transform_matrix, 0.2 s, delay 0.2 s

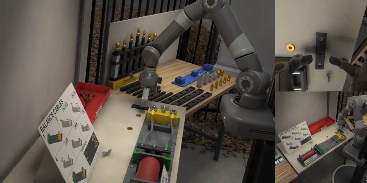R 500 -272 877, -1 -5 -100, -11 -99 5, 43, tips 0 -35 158, 30 125 157, 0 32 160, -30 119 162. Camera 548 1756 1751, 0 -93 -38, -99 -5 13
matrix: 0.994 -0.106 -0.008 0.500 -0.106 -0.993 -0.052 -0.272 -0.002 0.053 -0.999 0.877; gripper: 0.043; thumb: 0.000 -0.035 0.158; index: 0.030 0.125 0.157; middle: 0.000 0.032 0.160; ring: -0.030 0.119 0.162

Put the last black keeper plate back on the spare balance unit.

matrix: 0.994 -0.106 -0.006 0.500 -0.106 -0.993 -0.053 -0.272 0.000 0.053 -0.999 0.850; gripper: 0.029; thumb: 0.000 -0.028 0.158; index: 0.030 0.124 0.157; middle: 0.000 0.024 0.160; ring: -0.030 0.124 0.157
